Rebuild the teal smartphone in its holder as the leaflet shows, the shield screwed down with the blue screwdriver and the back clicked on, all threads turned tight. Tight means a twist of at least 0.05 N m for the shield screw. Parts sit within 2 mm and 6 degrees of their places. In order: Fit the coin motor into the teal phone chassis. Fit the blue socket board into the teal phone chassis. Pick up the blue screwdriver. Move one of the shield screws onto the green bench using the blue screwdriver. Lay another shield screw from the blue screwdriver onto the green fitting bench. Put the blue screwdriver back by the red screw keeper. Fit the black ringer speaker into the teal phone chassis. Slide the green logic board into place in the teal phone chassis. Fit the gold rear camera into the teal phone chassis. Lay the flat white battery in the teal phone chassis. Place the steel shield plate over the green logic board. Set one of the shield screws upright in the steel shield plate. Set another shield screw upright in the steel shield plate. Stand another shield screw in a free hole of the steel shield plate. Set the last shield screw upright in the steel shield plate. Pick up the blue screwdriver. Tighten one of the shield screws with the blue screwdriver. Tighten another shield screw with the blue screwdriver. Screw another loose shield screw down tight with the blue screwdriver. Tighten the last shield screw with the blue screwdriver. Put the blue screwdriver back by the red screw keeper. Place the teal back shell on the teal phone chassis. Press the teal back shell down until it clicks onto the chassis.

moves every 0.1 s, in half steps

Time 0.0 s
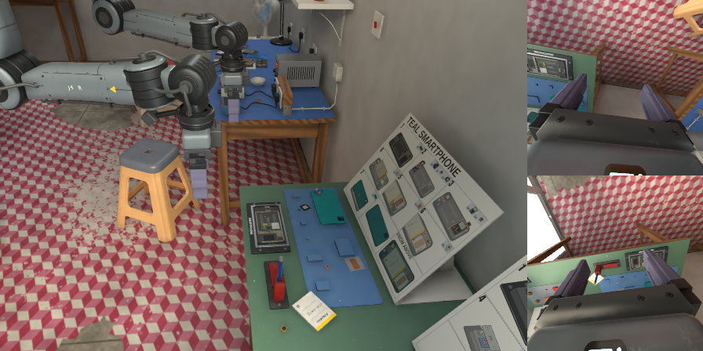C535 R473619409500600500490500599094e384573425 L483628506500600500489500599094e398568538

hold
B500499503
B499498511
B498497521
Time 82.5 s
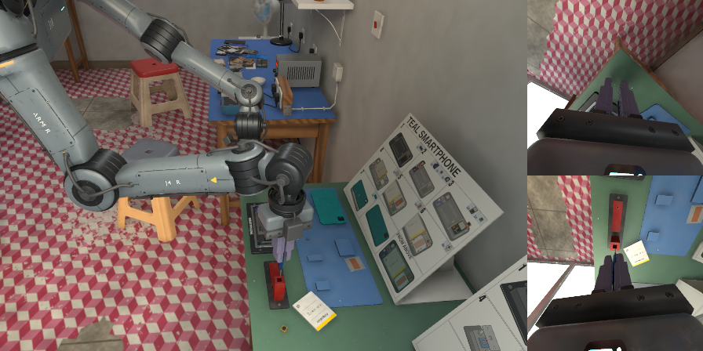C535 R515649386499600500593501536007e427609395 L497678478503600496581500559015e435580517

Le514478491
Le511478490
Le511476490
Le510480492
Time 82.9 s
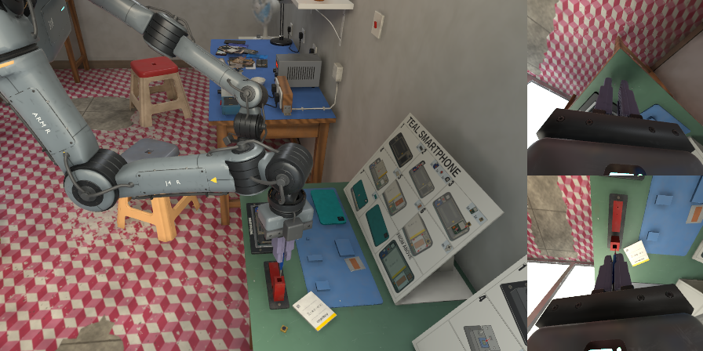C535 R515649386499600500593501536007e427609395 L497678478503600496581500559015e438575515

Le509482495
Le507482496
Le508482497
Le508480497
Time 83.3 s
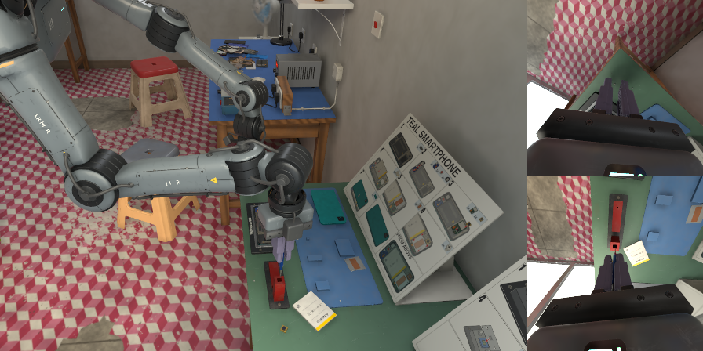C535 R515649386499600500593501536007e427610395 L497678478503600496581500559015e440571514

Le508480499
R500502500 L500494500e511478507
R500512500 L498480501e513476521
R500520500 L498464505500498500500e515472539
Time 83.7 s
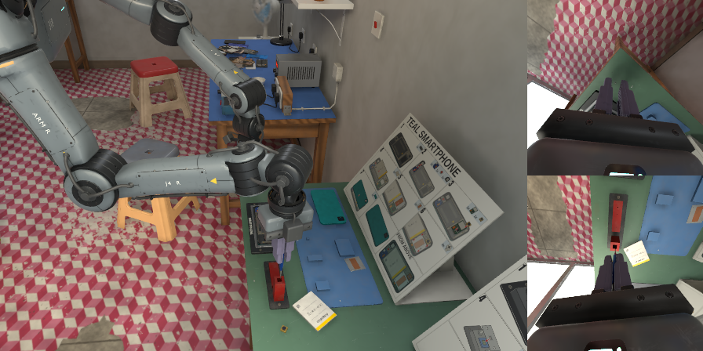C535 R515650386499600500593501536007e427610396 L496676478503600496581500559015e443566516

R500524500 L489456518500492500500
R500524500 L479454532501484502500
R499524503501500497500 L466454550501474504500
R498524501 L457456559503466503500
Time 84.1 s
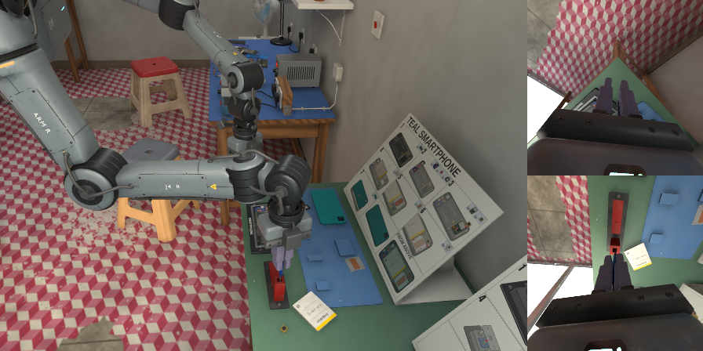C535 R515655386500600500593500536007e426610397 L492666485503600497573500568015e445560533

R498524501 L452458565503464503500
R500520500 L454458564501466504500e484480588
R502510499 L457460561501468504500
L461464553501470504500
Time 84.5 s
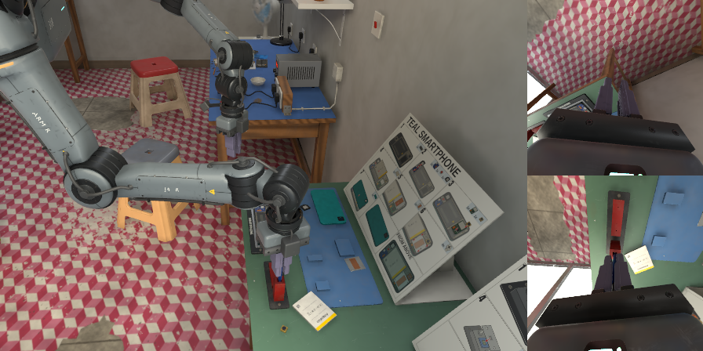C535 R515660386500600500593499536007e426610398 L482657499501600499552500585015e441556553

R499500498 L469474540501476504500
L480482528501484504500
L490492514
L497498503
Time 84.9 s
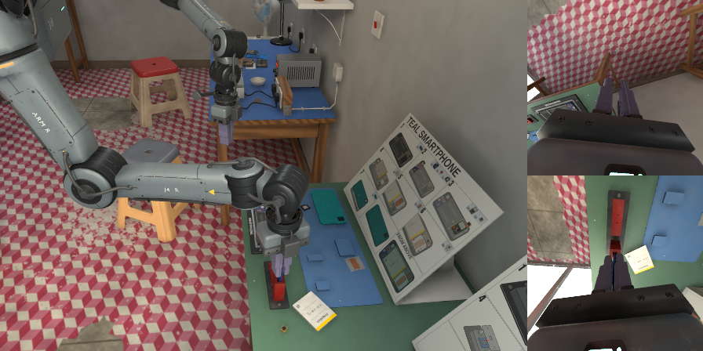C535 R515660386500600500593499536007e426610398 L477652506500600500541500591015e438555561

L499500498500500500500
hold
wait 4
R499500503
hold
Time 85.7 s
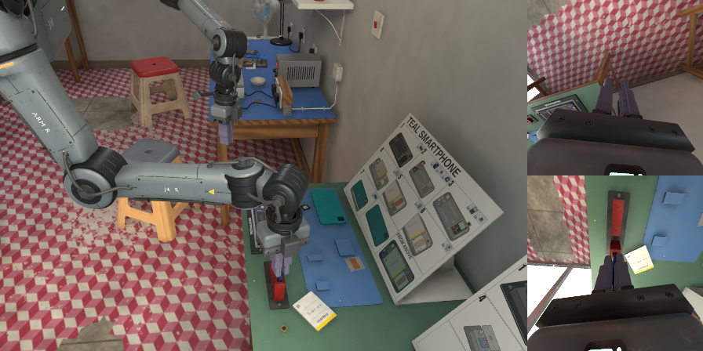C535 R515660386500600500593499536007e426610398 L477652506500600500541500591015e438555561

hold
hold
R500508500
R500514500
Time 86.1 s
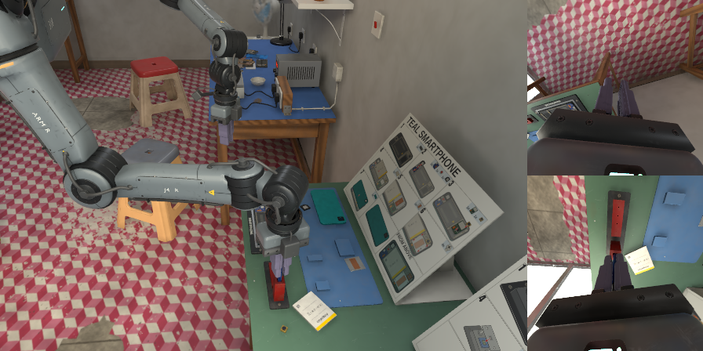C535 R514661386500600500593500536007e425610398 L477652506500600500541500591015e438555561

R500510500
hold
hold
R500508500
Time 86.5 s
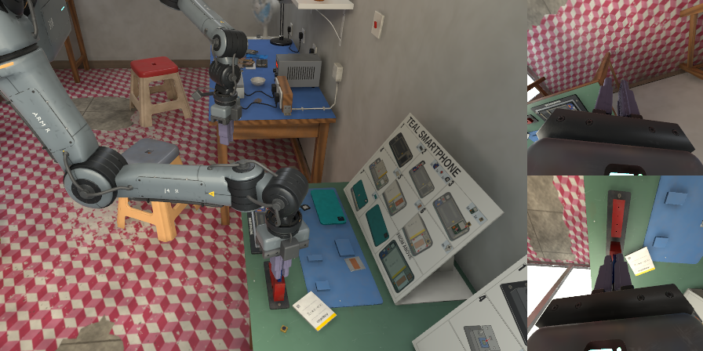C535 R515662386501600500593499536007e425610399 L477652506500600500541500591015e438555561

R500516500
R500518500
R500516500
R500510500
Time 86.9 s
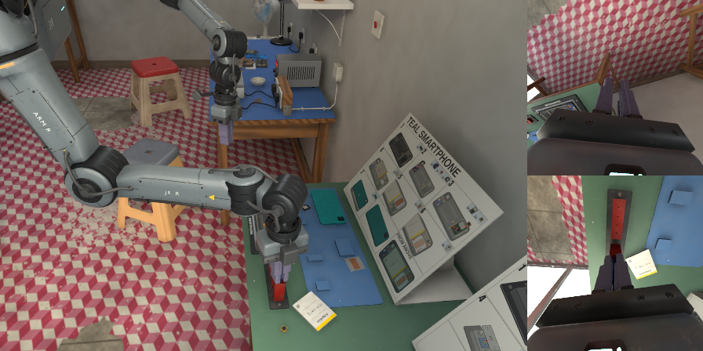C535 R515666386500600500593500536007e425610400 L477652506500600500541500591015e438555561

hold
hold
R500500500500500500539
hold
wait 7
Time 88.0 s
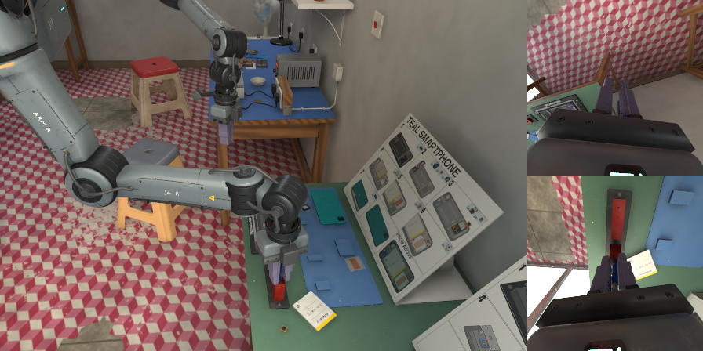C535 R515666386500600500593499536023e425610400 L477652506500600500541500591015e438555561

hold
hold
hold
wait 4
R500498500
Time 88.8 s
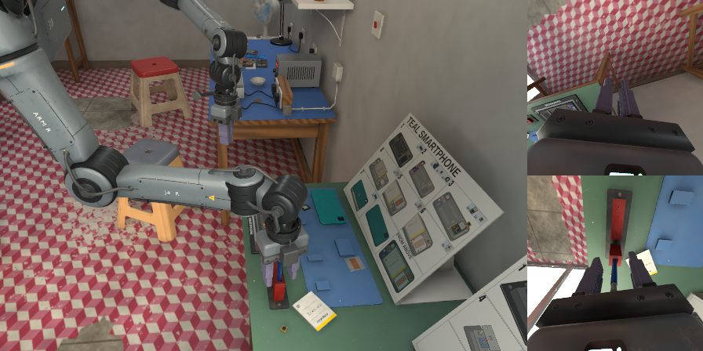C535 R515666386500600500593499536046e425610400 L477652506500600500541500591015e438555561

R501492508500506500500
R500488519500512500500
R497492535500522500500
R493498547500530500500
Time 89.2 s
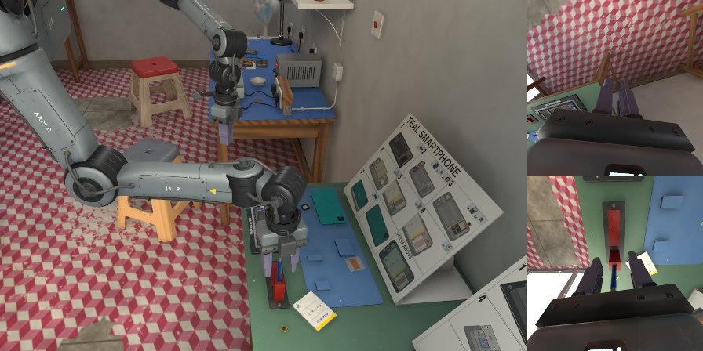C535 R514664392501600500597499524046e425611400 L477652506500600500541500591015e438555561

R493500547501528502500
R498498537501522502500
R500498519500512500500
hold
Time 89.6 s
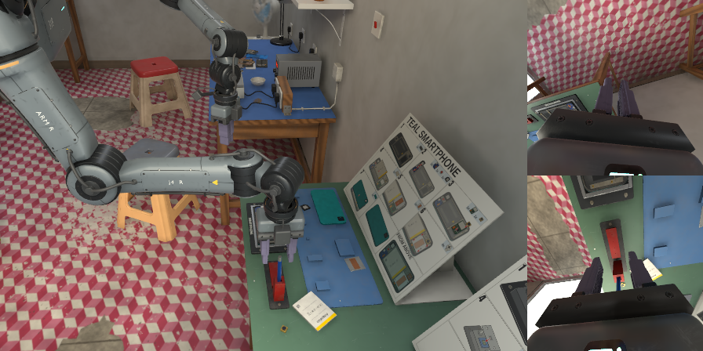C535 R514664398500600500599500511046e425611401 L477652506500600500541500591015e438555561

hold
hold
B500500501
B500500508
B500500522
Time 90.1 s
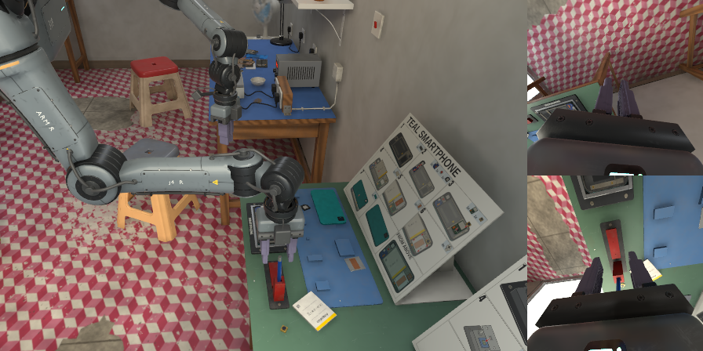C535 R514664399500600500599500512046e425611402 L477652507500600500540500592015e437555561

B500500537
B500500550
B500500560
B500500567
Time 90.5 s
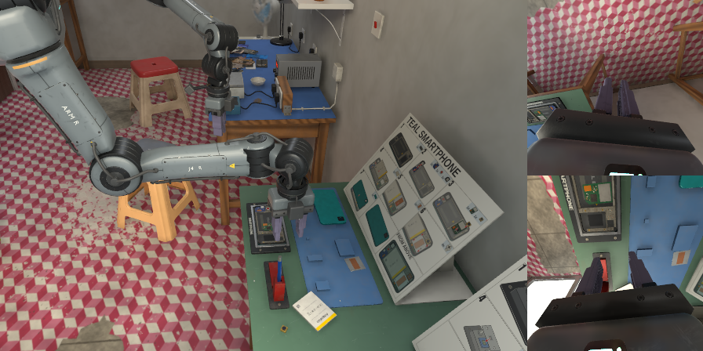C535 R522664421500600500597500526046e433611411 L469652522500600500526500597015e422555570

B500500569
B500500568
B500500564
B500500557
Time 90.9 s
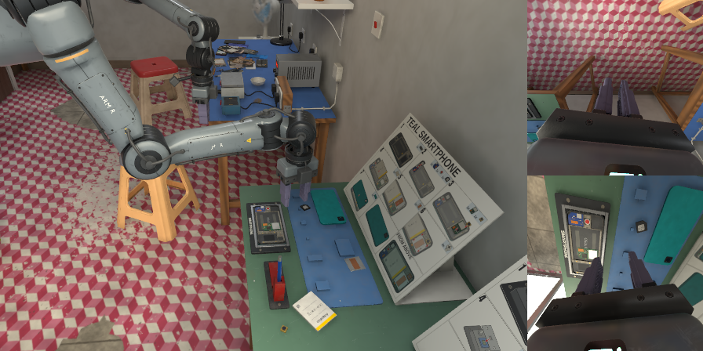C535 R527664453500600500589500546046e442611425 L454652541500600500505500600015e398555578

B500500546
B500500532
B500500516
hold
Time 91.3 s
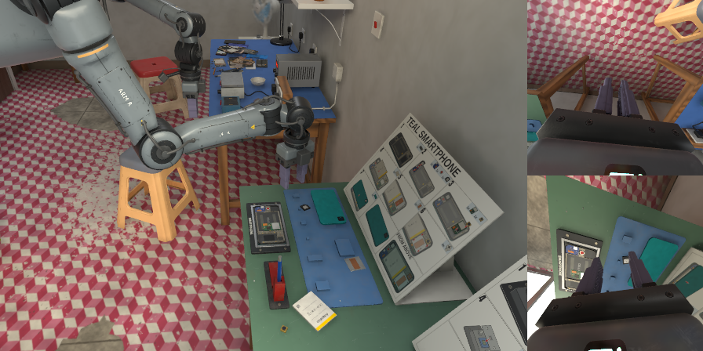C535 R526664470500600500584500555046e446611432 L445652550500600500495500600015e386555581

hold
hold
hold
hold
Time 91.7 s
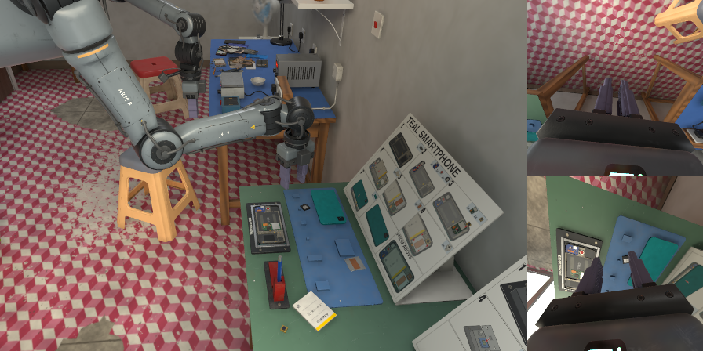C535 R527664469500600500584500555046e446611432 L446652549500600500495500600015e386555580

R501500497
R502500493500502500500 B500500503
R500500487 B500500506
R500500481500504500500 B500500509
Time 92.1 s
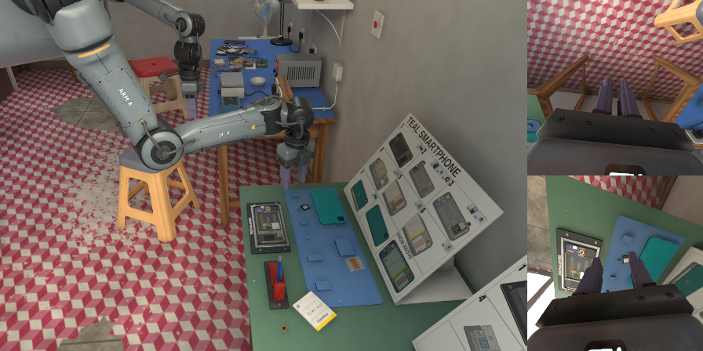C535 R527664469500600500584500555046e446611432 L445652550500600500494500600015e385555581

R500500475500504500500 B500500511
R500500470500506500500 B500500513
R502500463500506500500 B500500516
R503500459500506500500 B500500518
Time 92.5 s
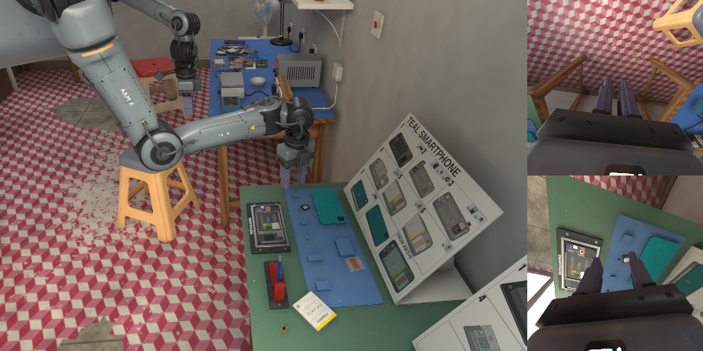C535 R527664469500600501584500555046e445612433 L440652553500600500489500599015e380555581

R502500457500508500500 B500500519
R502500455500510500500 B500500520
R501500453500510500500 B500500522
R500502451498508501500 B500500523
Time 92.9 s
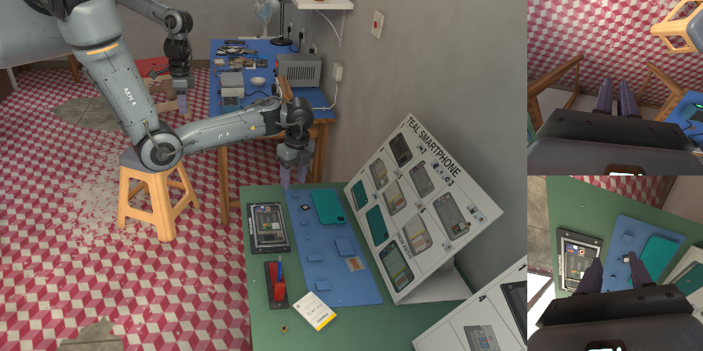C535 R527664469500600501584500554046e445613434 L434652558500600500483500599015e372555581

R502500451498508501500 B500500522
R503500453500508500500 B500500522
R501500453500508500500 B500500521
R500500458500508500500 B500500520
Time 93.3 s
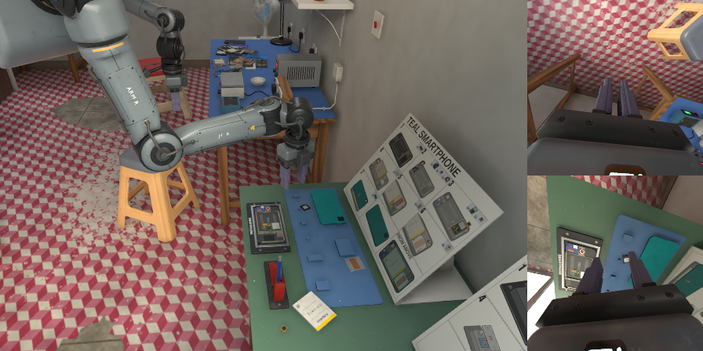C535 R527664469500600500584500555046e445613435 L428652562500600500476500597015e364555581

R501500460500508500500 B500500519
R502500463500508500500 B500500518
R502500468500506500500 B500500516
R501500472500504500500 B500500513
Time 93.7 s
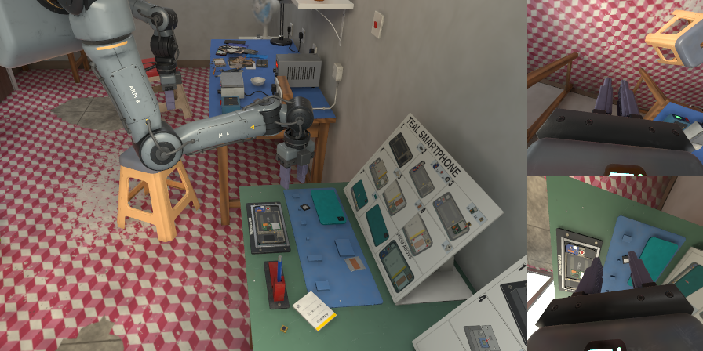C535 R527664469500600500584500555046e445614436 L422652565500600500471500596015e358555581

R500500477500504500500 B500500510
R500500483500504500500 B500500507
R501500491 B500500505
R501500496
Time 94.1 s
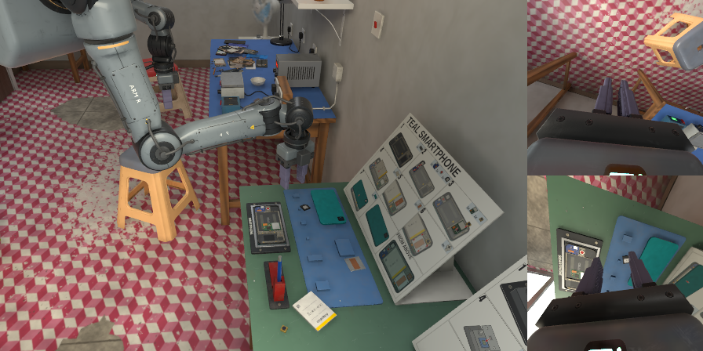C535 R527664469500600501584500555046e444614437 L420652566500600500469500595015e355555580

hold
hold
hold
hold
R500496500 L500496500
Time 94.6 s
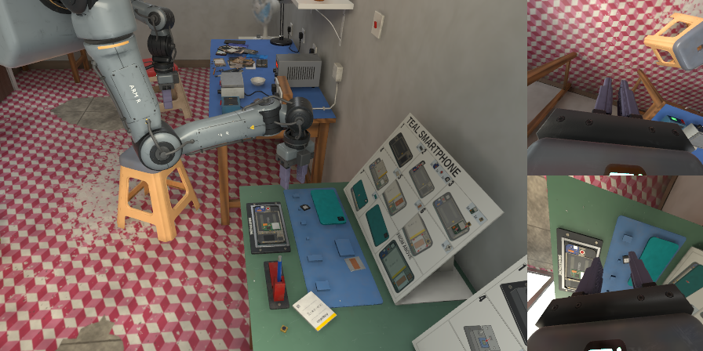C535 R526664469500600500584500555046e444614437 L420652566500600500469500595015e355555580

R500484500e500484500 L500484500e500484500
R500468500e500466500 L500468500e500468500
R500462500e499458503 L501462502e500460500
R500468500e499464503 L500468500e500466500
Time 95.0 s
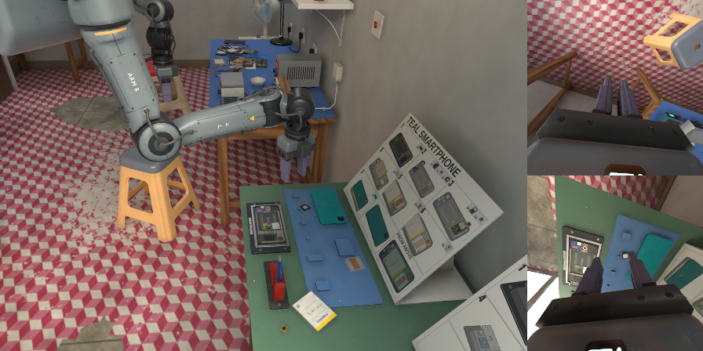C535 R527657469500600501584500555046e444608436 L420645566500600500469500595015e354549580

R500480500e501478502 L499480498e500478500
hold
hold
hold
hold
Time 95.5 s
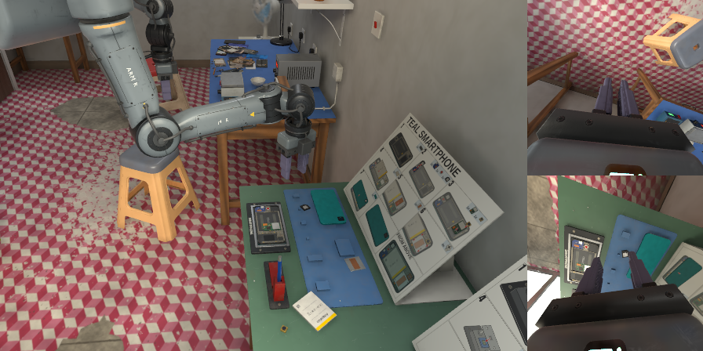C535 R527655469500600500584500555046e444606437 L420644566500600500469500595015e355546580

hold
R504510499500478500497
R511520494500454500500
R514528493500436500500
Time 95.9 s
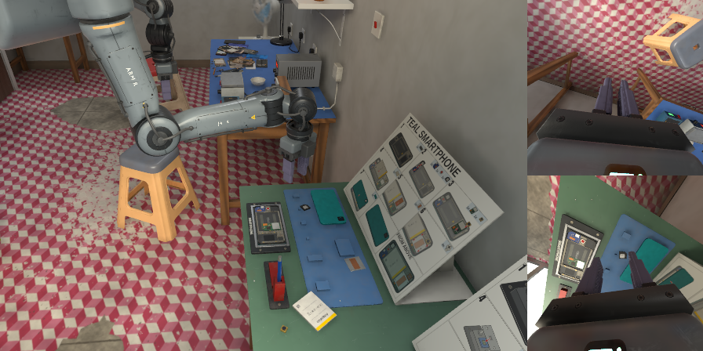C535 R528658468499600500569500573046e444606438 L420643566500600500469500595015e355546580

R518534492500422500500
R520536491499416498497
R520536491501414497497
R520536491500414500497
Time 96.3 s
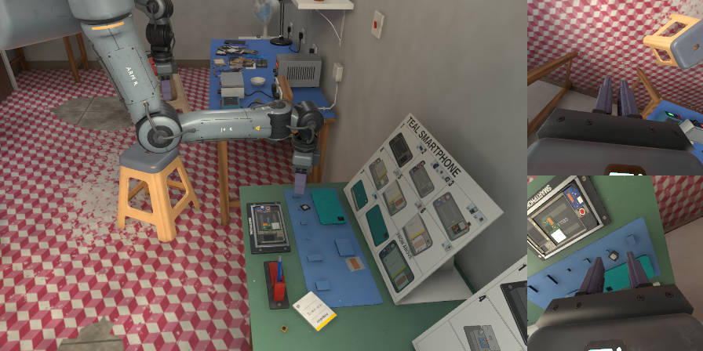C535 R532666466500600500510500599039e445605441 L420643566500600500469500595015e355546580

R520536491500416500497
R520532491500420500497
R514526493500428500497
R511524494501452497500
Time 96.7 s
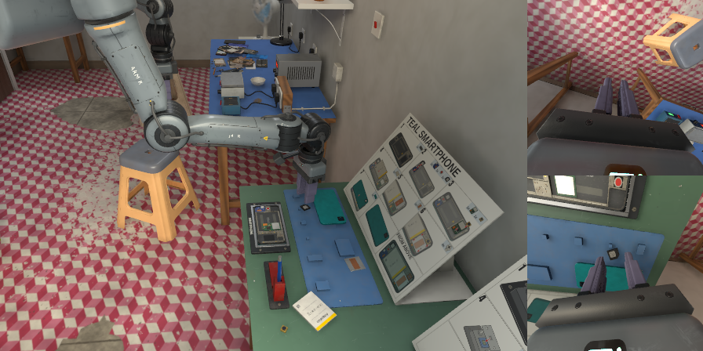C535 R536673465500600500455500589034e450604440 L420643566500600500469500595015e355546580

R506522498501478497500
R501514497500494500500
hold
hold
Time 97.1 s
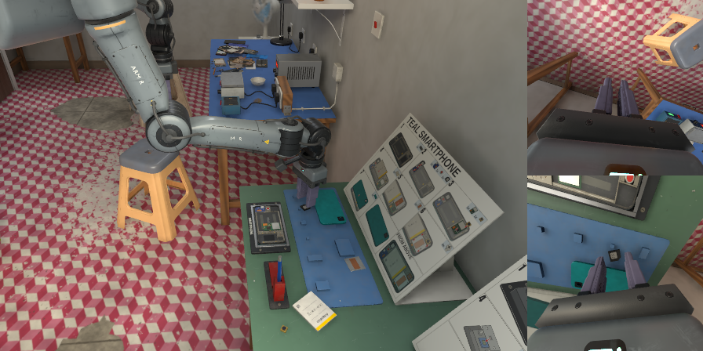C535 R537675464500600500450500586034e451604439 L420643566500600500469500595015e355546580

R500500500500500500500
hold
hold
R500510500
R500520500
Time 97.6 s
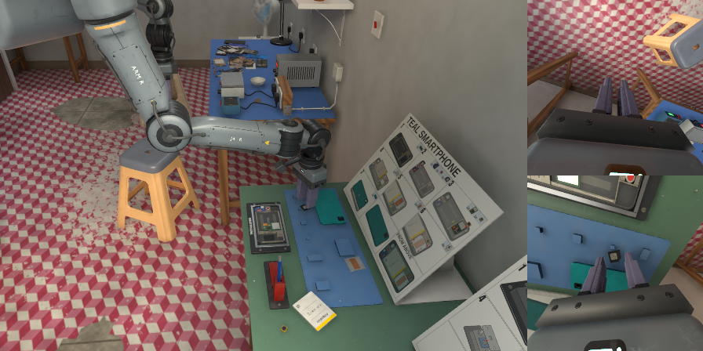C535 R537677464500600500450500586034e452604439 L420643566500600500469500595015e355546580

R500524500500498500500
R500522500
R500514500
hold
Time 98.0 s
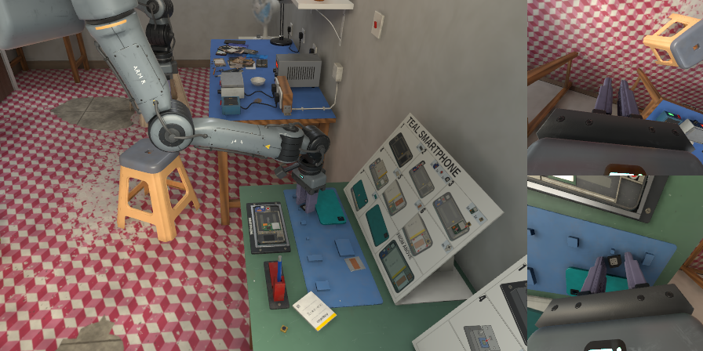C535 R537681464500600500449500586034e453603439 L420643566500600500469500595015e355546580

hold
R500500500500500500497
R500500500
hold
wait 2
